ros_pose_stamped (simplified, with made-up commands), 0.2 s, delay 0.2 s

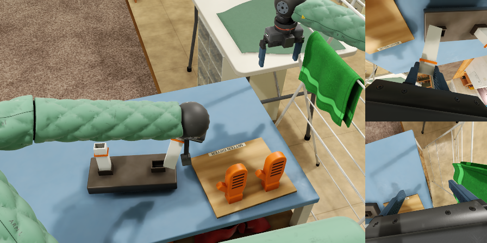R 852 -371 220, 0 0 -100, 0 -100 0, 110. L 640 21 196, 57 0 -82, 36 90 25, 34. Camera -79 183 1010, 68 -16 -72, -25 -97 -2
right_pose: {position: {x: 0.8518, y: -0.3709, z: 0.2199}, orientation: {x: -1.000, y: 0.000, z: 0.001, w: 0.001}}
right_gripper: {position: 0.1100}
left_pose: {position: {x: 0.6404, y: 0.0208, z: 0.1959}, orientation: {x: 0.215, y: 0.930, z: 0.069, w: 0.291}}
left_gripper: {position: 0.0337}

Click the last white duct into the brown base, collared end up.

right_pose: {position: {x: 0.8520, y: -0.3712, z: 0.2194}, orientation: {x: -1.000, y: 0.000, z: 0.001, w: 0.000}}
left_pose: {position: {x: 0.6534, y: 0.0863, z: 0.1900}, orientation: {x: 0.094, y: 0.882, z: -0.038, w: 0.460}}
left_gripper: {position: 0.0212}
